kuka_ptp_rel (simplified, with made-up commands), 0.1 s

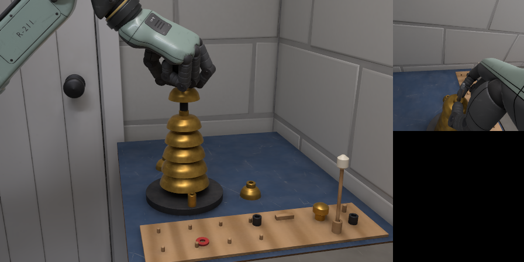R joints 5 5 128 -1 -90 38, 592 -5 226, 24 34 -91, 82 -57 0, 3, tips 24 42 128, 25 73 131, 8 54 76, -14 52 68. Torso joints 771. Base. Camera 410 -749 400, 26 91 -32, 96 -27 0

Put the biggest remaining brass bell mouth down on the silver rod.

PTP_REL {A1 -0.01, A2 -0.51, A3 -0.70, A4 -0.01, A5 1.21, A6 0.03}
GRIP(0.0)
